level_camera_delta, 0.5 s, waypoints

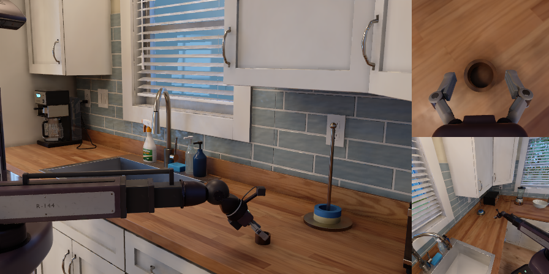R 174 502 1190, 72 69 13, 17 0 -99, 65. Camera 531, 0 17 98, 100 -1 0

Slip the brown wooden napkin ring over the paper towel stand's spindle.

R500502500500500502460
